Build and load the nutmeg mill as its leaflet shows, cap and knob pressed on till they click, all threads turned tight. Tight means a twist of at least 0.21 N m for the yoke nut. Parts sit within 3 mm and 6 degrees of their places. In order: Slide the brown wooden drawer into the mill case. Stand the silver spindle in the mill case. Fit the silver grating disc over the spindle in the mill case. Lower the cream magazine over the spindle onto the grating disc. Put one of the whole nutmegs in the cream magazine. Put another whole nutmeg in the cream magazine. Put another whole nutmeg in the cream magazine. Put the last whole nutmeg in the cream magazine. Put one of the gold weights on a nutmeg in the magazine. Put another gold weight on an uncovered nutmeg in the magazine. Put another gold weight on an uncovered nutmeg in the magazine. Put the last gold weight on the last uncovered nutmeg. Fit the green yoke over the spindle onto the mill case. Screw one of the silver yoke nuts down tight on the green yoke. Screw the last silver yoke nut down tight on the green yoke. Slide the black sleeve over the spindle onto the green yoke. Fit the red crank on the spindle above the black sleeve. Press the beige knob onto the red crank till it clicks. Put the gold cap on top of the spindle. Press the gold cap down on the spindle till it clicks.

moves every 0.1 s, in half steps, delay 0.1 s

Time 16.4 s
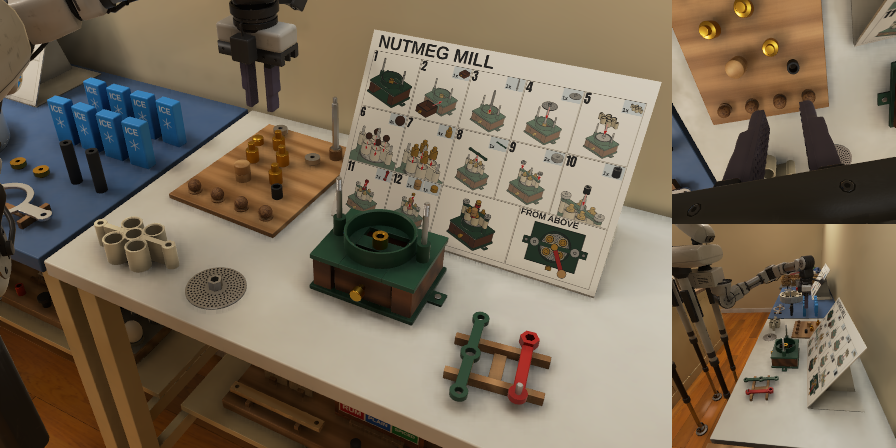C537 R470612486500600501588500453028e384575465

hold
hold
hold
hold
R501502522500492500500
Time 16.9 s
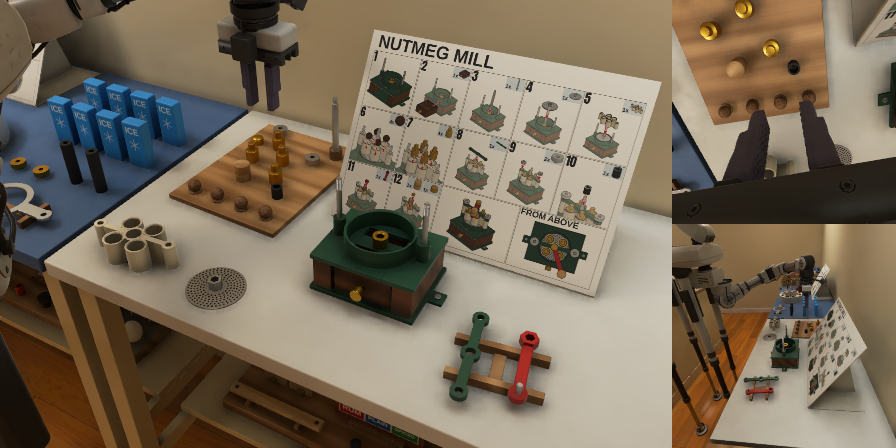C537 R470612486500600501588500453028e384575465

R503504548500482500500
R512510571500468500500
R525512588500452500500
R548512590501440498500
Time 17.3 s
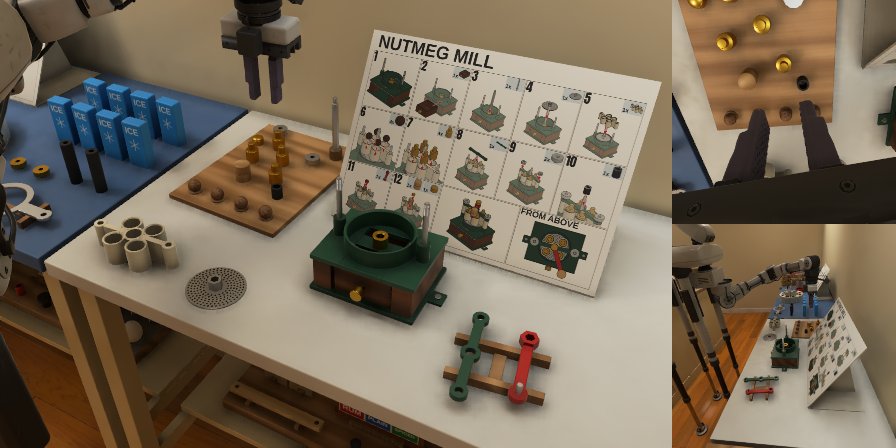C537 R472613497500600501595500469028e391576466

R567512580501436498500
R584512559500438500500
R593512539502444501500
R582510522503460499500
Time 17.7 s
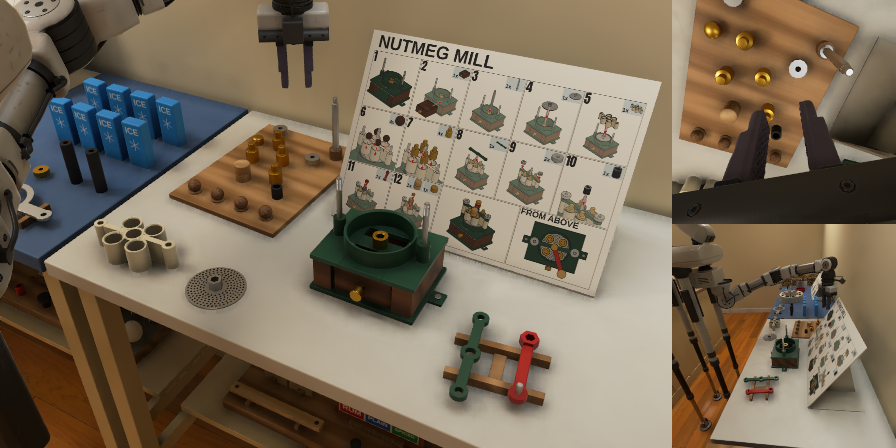C537 R487616513501600500599499515028e415577465

R561506510503474499500
R533502503
hold
hold
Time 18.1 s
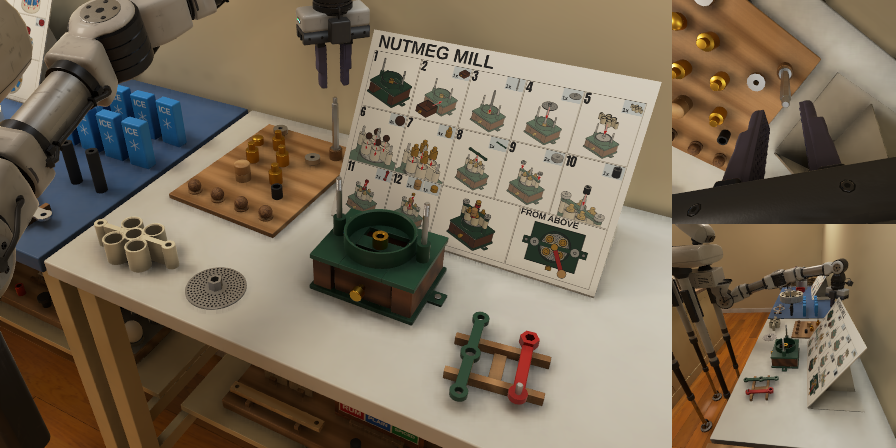C537 R498617515501600501595499531028e425578463

hold
R500518500500498500500
R500540500
R499560502
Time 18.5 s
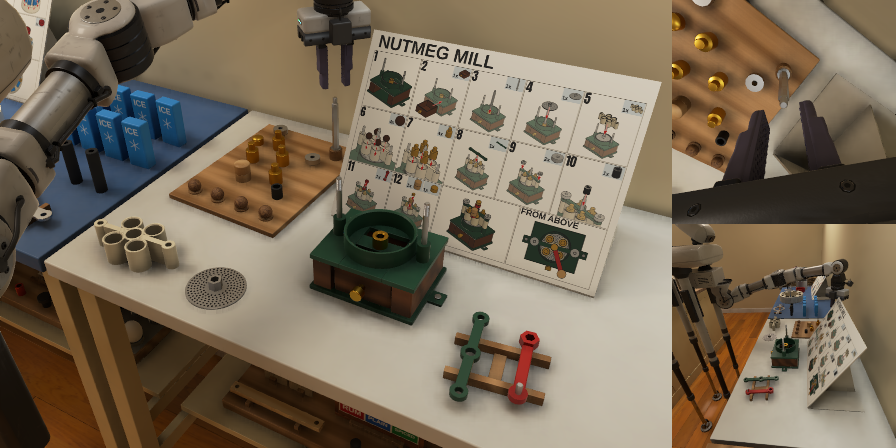C537 R498619515501600501595499532028e424580464

R500566500
R500556500
R500540500
R500522500
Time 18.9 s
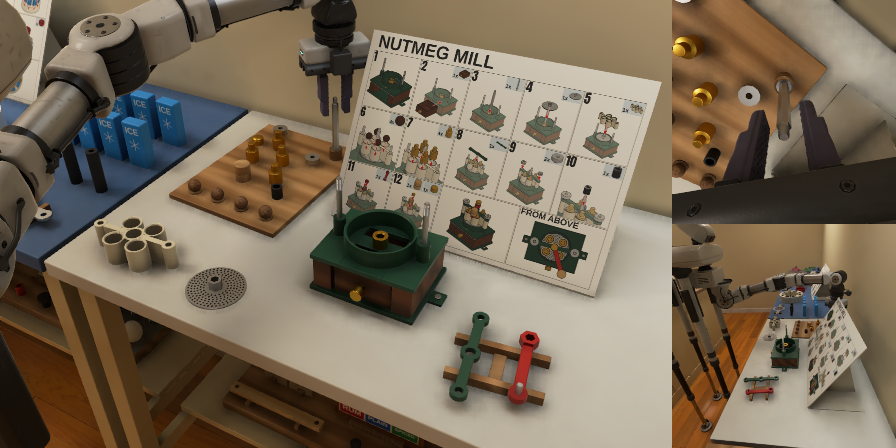C537 R498632515501600501595499532028e421585466

hold
hold
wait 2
R500498500500500500473
hold
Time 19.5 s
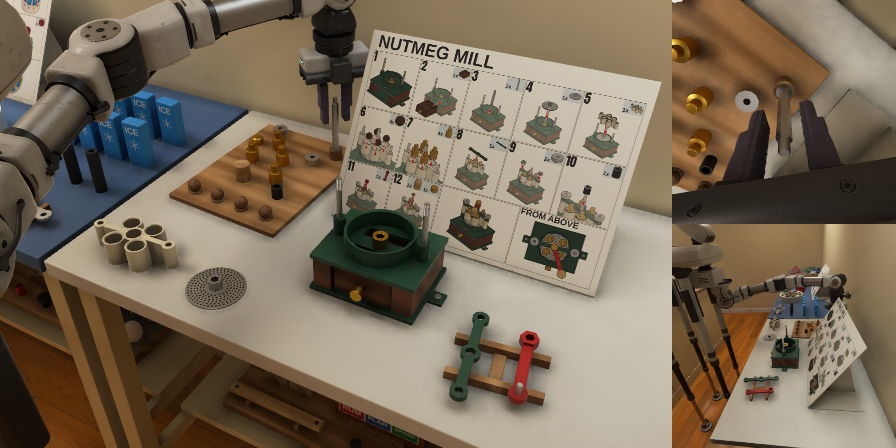C537 R498633515501600501595499532028e421586466

R500500500
hold
hold
hold
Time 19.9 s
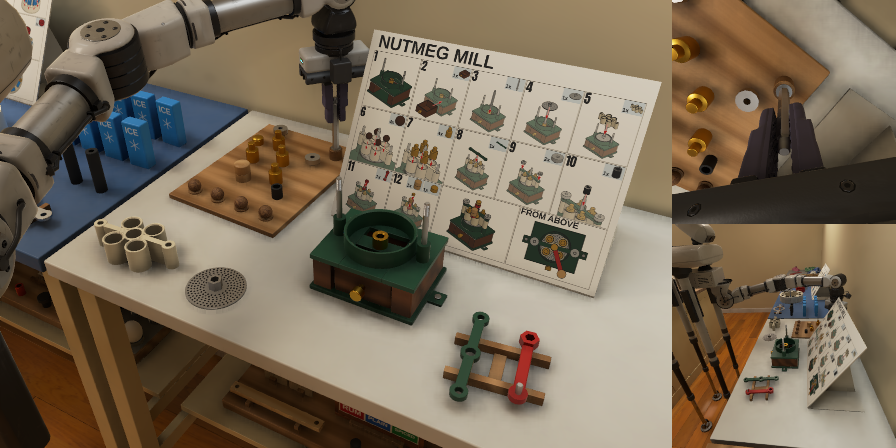C537 R498633515501600501595499532010e421586466

R500496500
R500480500
R502456501
R500430500
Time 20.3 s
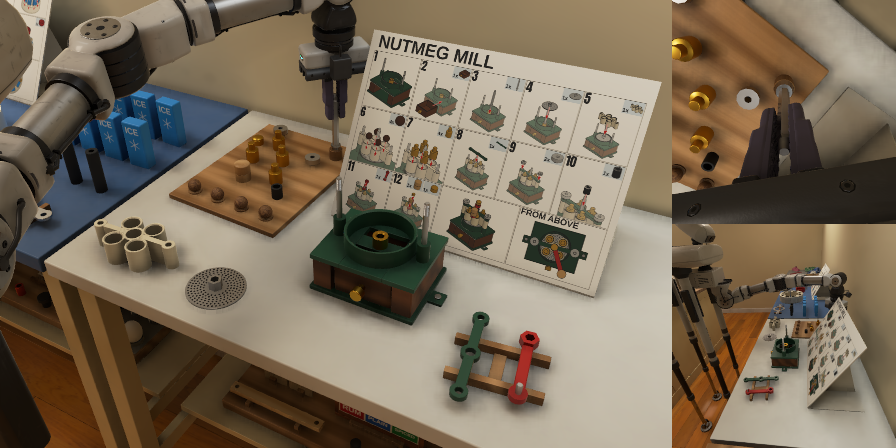C537 R498629515501600501595499532010e422584465

R498412499
R497402489
R495408472500498500500
R489436443500496500500
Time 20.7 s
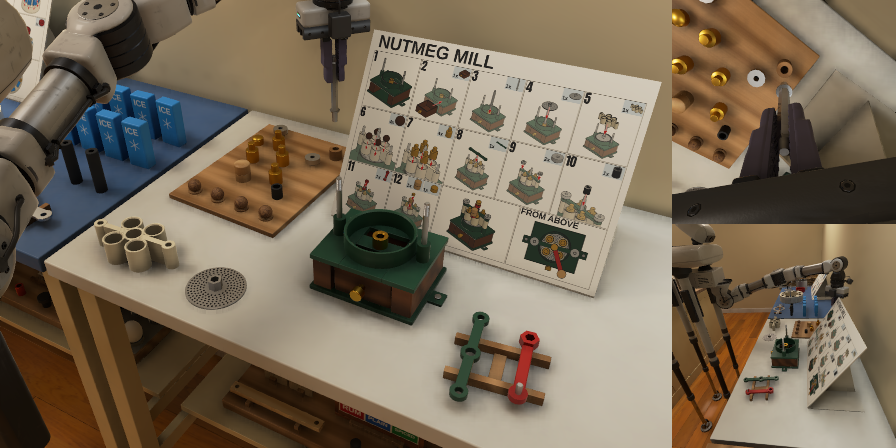C537 R497609512501600501595499532010e424574463

R484468415500494500500
R484494399500492500500
R490504393498492499500
R498508391498492499500
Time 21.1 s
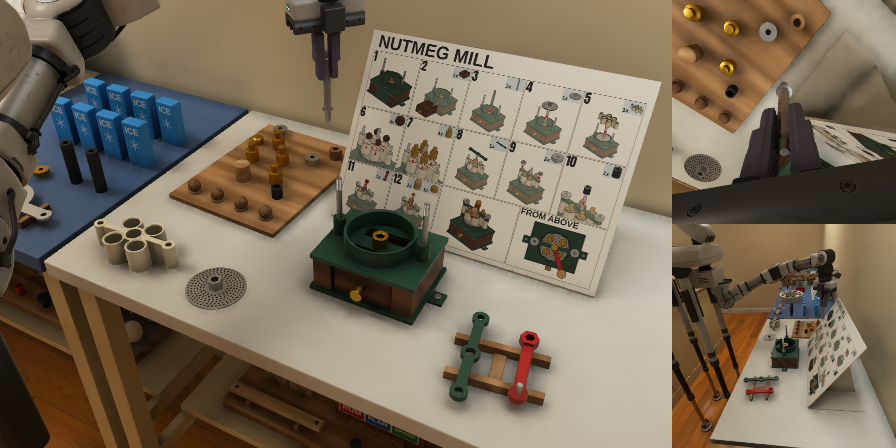C537 R494606491501600502593498537010e410570464

R506508393497490501500
R513508392497490501500
R519508394498490499500
R525508397498490499500
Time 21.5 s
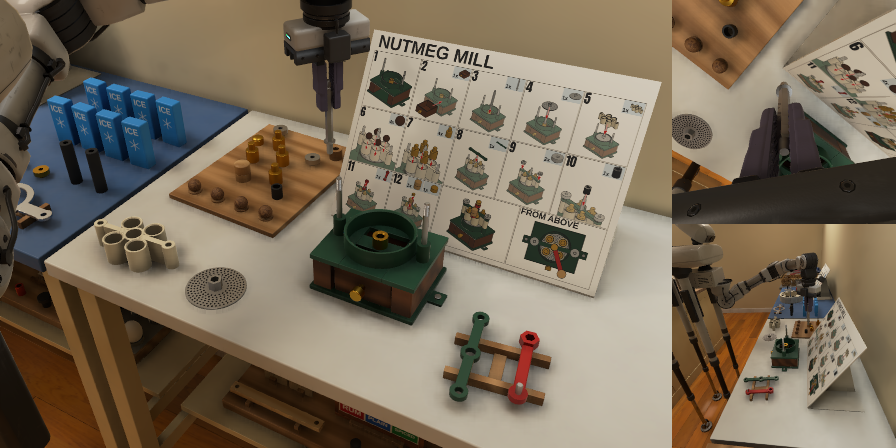C537 R497608468501600502590498544010e407568463

R533508399498490499500
R541510401498492499500
R544508403499492502500
R547508410499492502500
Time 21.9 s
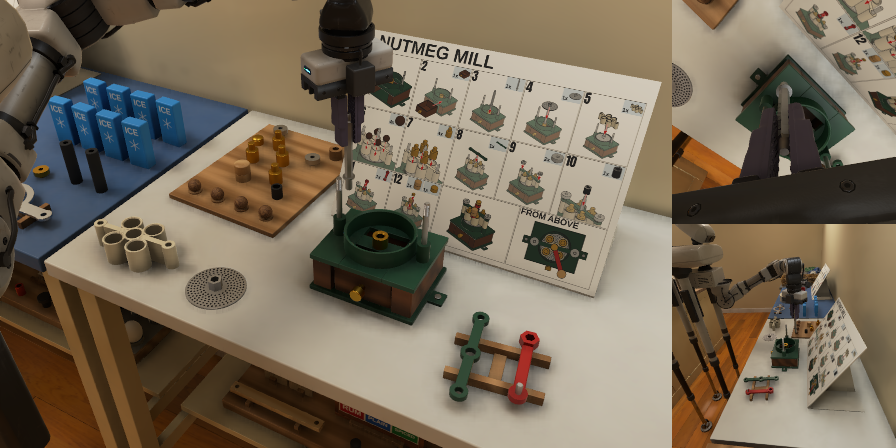C537 R505610447501600501587499550010e416565461

R548508419500494500500e558504487
R537516443e549528498
R524524466
R512518484
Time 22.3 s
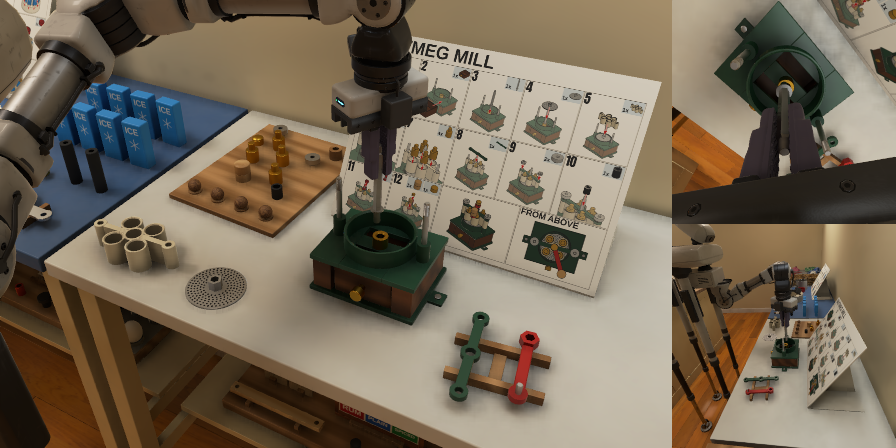C537 R513613434501600501585499552010e427569460

hold
hold
hold
hold
R499502502498512499500
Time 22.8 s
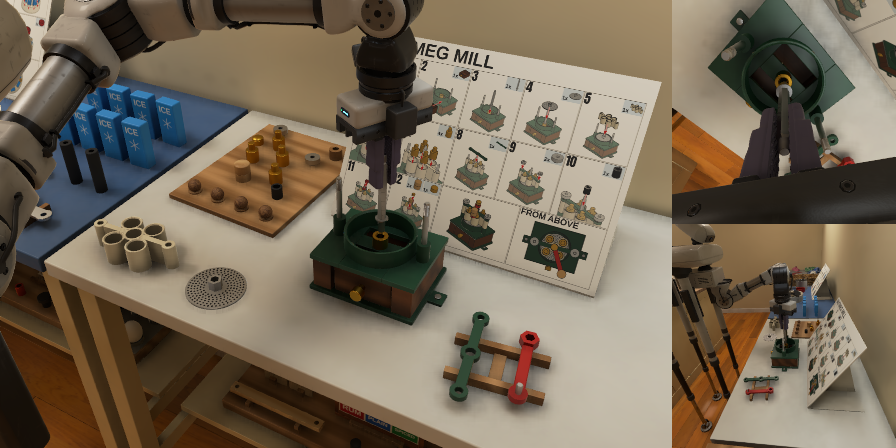C537 R513614433501600501585499552010e427569460

R499504502498524499500
R499508502500518500500
R500510500
R500510500
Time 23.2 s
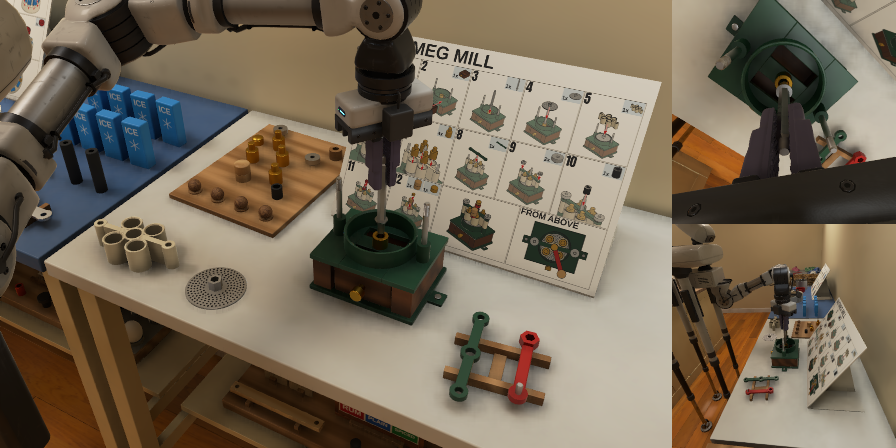C537 R513615433501600500591499542010e427571460

R500510500
R500512500
R500512500
R499510502
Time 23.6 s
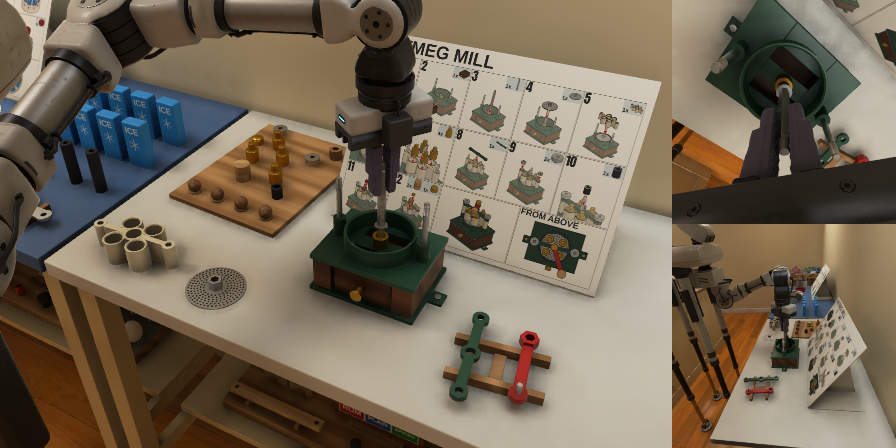C537 R513618433501600501591499542010e427572461

R499510502
R500512500
R500512500
hold
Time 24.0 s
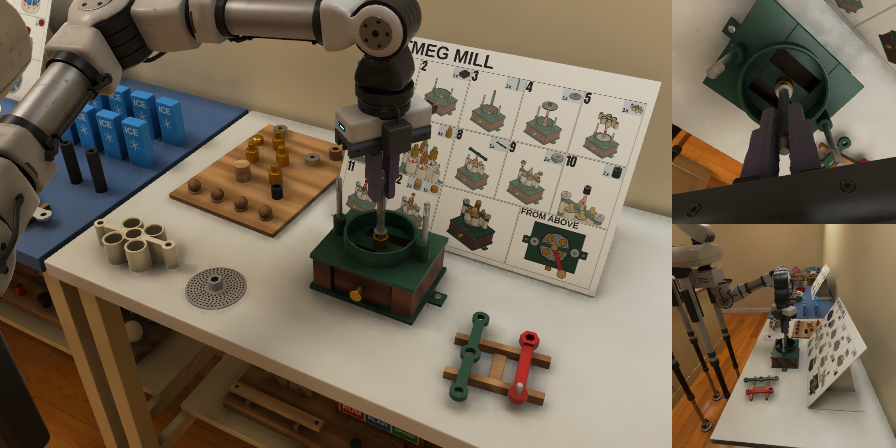C537 R513620433501600501591499542010e427573461

R500500500
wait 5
R501500498500500500525
hold
hold
R500500500
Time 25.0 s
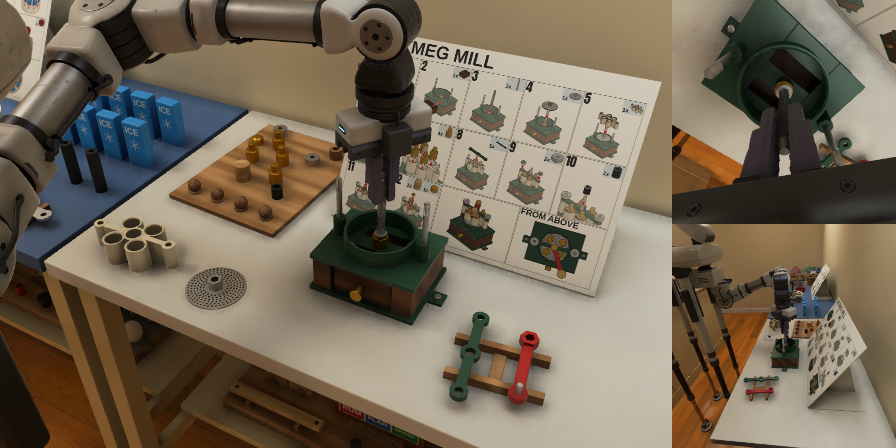C537 R513621433501600501591499542012e427573461

hold
hold
R500498500
R500482500
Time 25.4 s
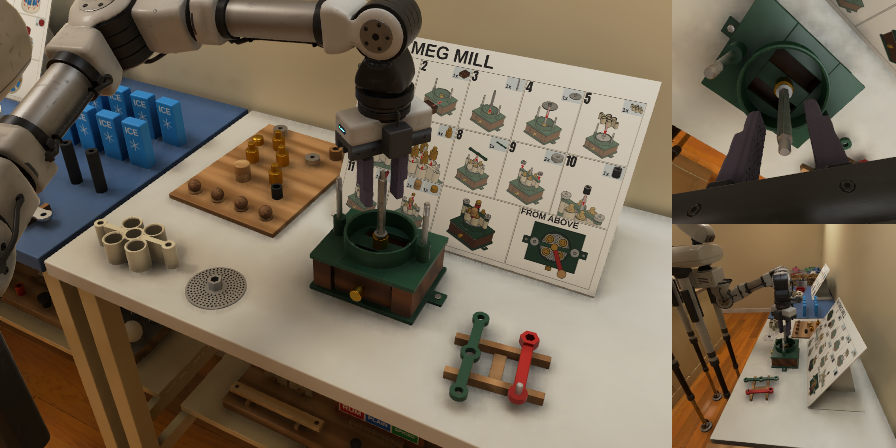C537 R513620433501600501591499542035e427573461

R497462501500502500500
R488438500
R477426500
R448444498500504500500
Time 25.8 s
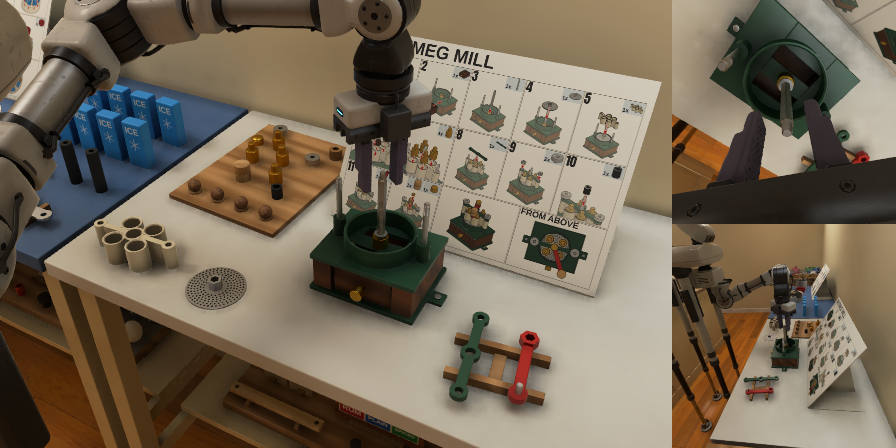C537 R512610433501600500591499541035e425567460

R421476496500508500500
R411514495500510500500
R412544493499510502500
R418562494499510502500
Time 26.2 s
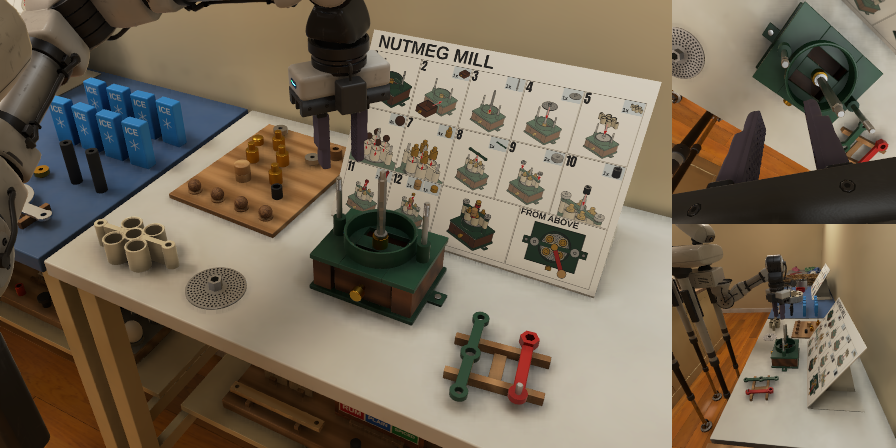C537 R495608432501600501593498536035e409569463

R422568495500510500500
R422568495500512500500
R423568493499512502500
R425570494499510502500
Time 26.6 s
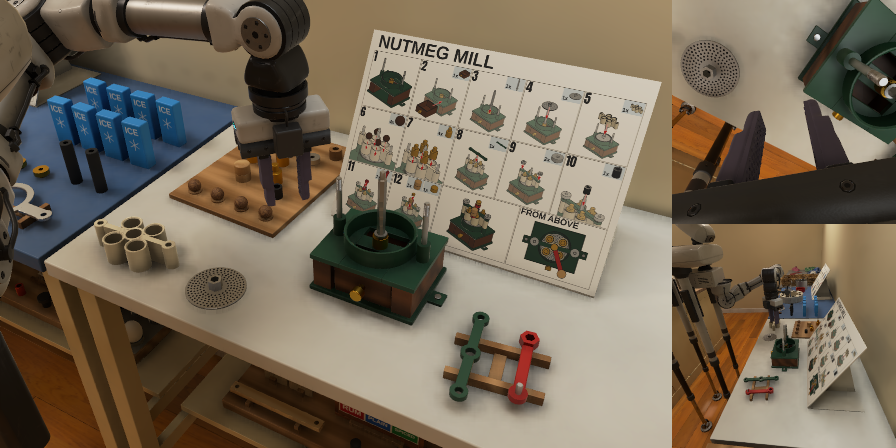C537 R478623431501600501596499528035e392577466

R425570494499508502500
R427566495500508500500
R431562495500508500500
R445552496
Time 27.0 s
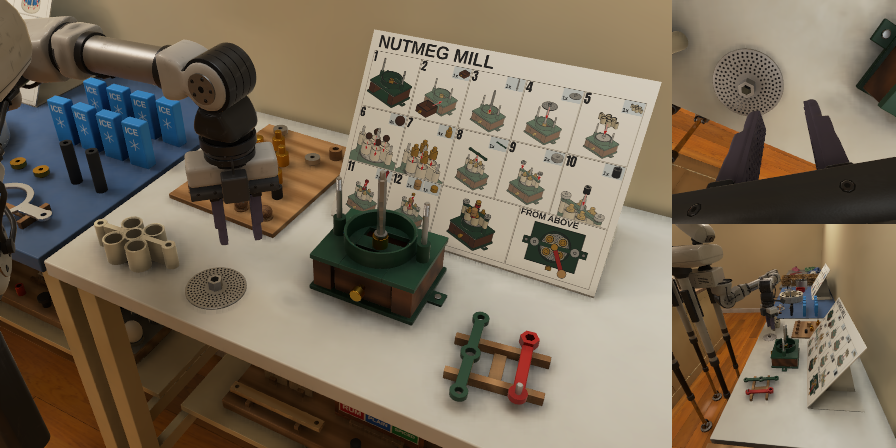C537 R462638430501600501598499522035e376587466

R460538498499502502500
R479520497500502500500
R492506498
hold
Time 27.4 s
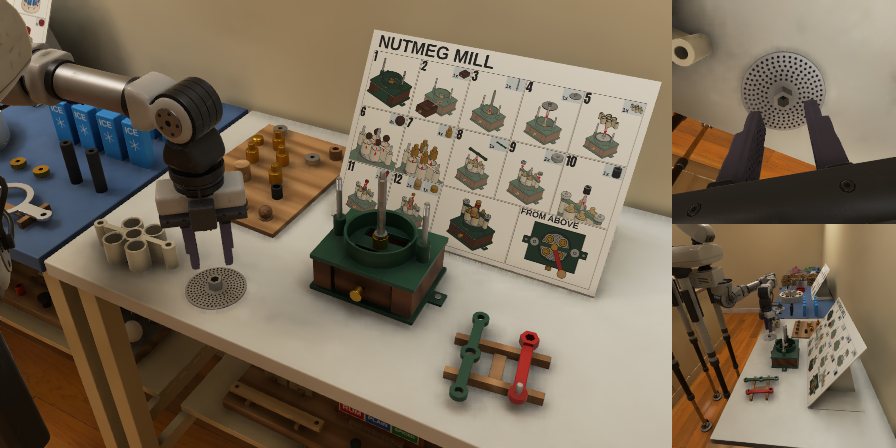C537 R454645430501600501598499520035e370590464

hold
R502508501499512502500
R502518501499524502500
R500528500500526500500
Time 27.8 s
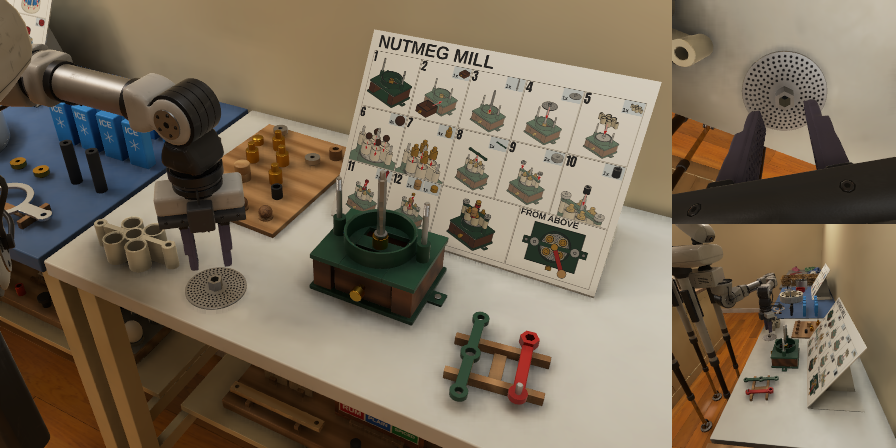C537 R454646430500600500599500514035e371591465

R500534500500522500500
R500532500502512501500
R500526500
R500514500500500500500
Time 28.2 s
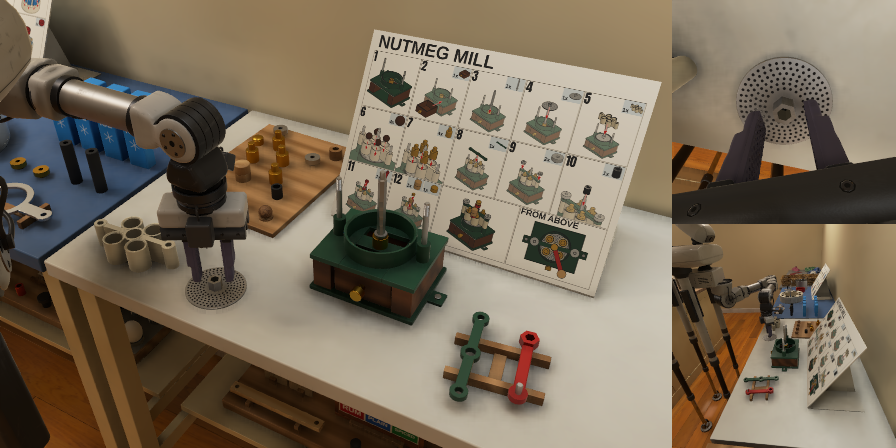C537 R454653430499600501600501501035e371594465

hold
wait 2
R500500500500500500466
hold
hold
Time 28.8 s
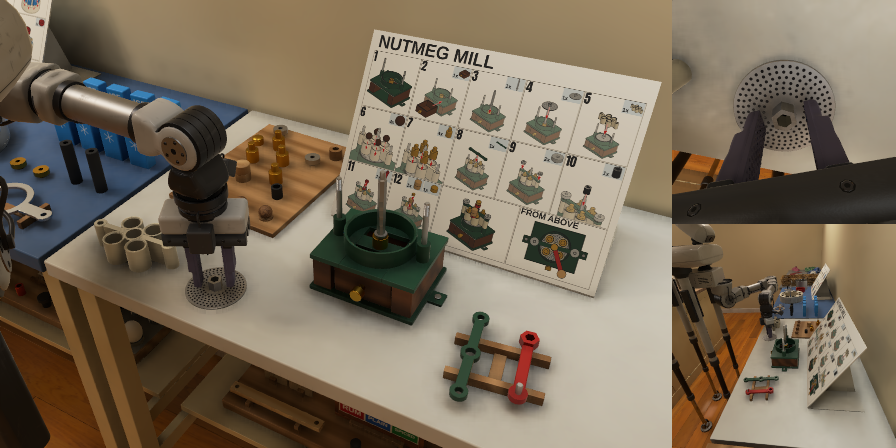C537 R454654430499600501600501501034e371595465

hold
hold
hold
R500488500
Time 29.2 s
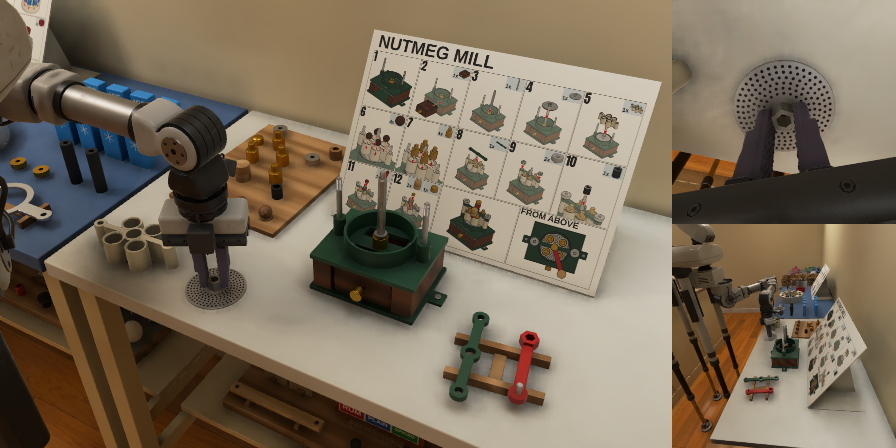C537 R454654430499600501600501501018e371595465

R500468500
R503442502
R510418503
R520404502500502500500
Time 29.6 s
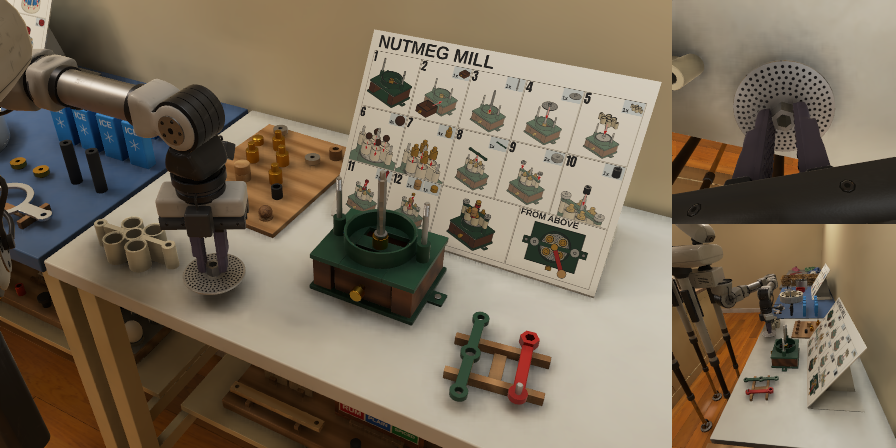C537 R455642430500600501600500501018e372589465

R531400502500506500500
R545404503500508500500
R557412505500512500500
R570422506500516500500
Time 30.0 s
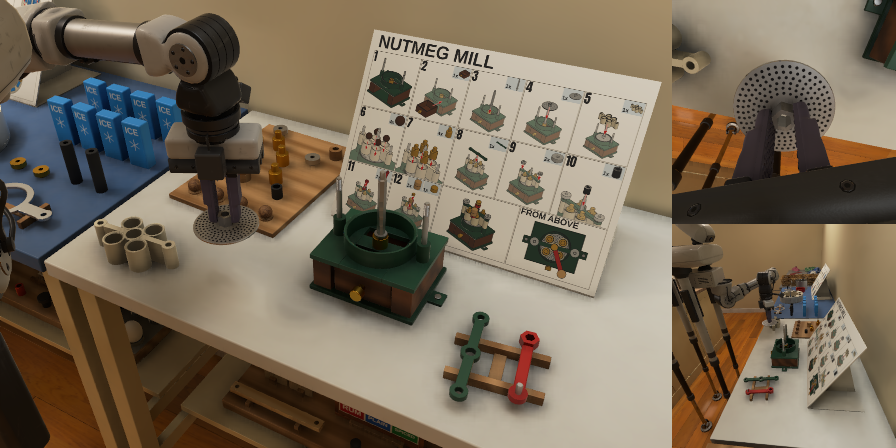C537 R465621430500600501600500494018e382578465

R582434506500520500500
R591446506500524500500
R598458506501528498500
R603466506501530498500
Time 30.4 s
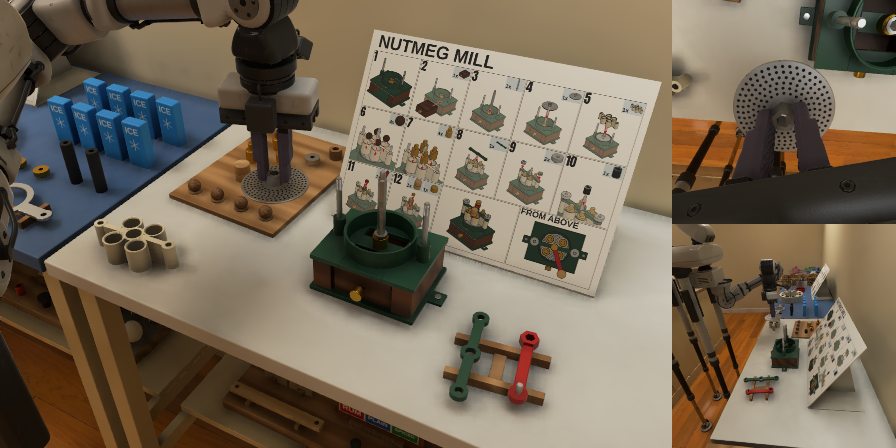C537 R484609431500600500597500477018e403572465

R604468507501530498500
R602472508501526498500
R597476507501522498500
R579494506501516498500
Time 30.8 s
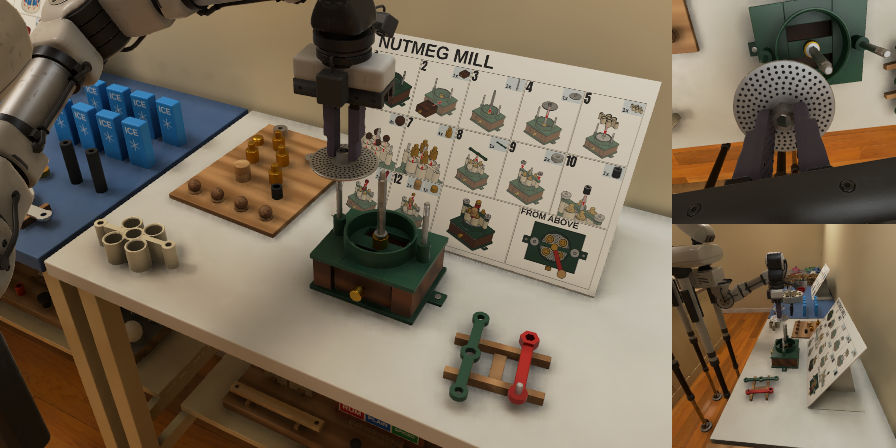C537 R506602433500600500591500458018e424570461

R551518504501508498500
R524528502501504498500
R508516502
hold
